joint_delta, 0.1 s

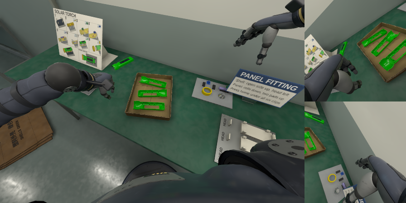R joints 36 109 -18 115 100 -65 20, 424 -444 296, 0 0 -100, 100 0 0, 96, tips 15 -12 123, 21 106 124, 4 106 125, -13 107 122, -28 104 102. L joints 71 45 -69 128 53 -80 53, 474 94 139, 2 -1 -100, -91 42 -3, 9, tips 15 -30 125, 15 -63 125, 6 -44 74, -10 -40 66, -21 -39 59. Torso joints 635. Base. Head -13 55. Camera 121 -16 536, 56 -13 -82, -22 -98 0

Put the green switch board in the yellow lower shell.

R500500500501500500501500 L500501500501500500500499t500500500i500500500m500500501r500500499l500500500 B500500426
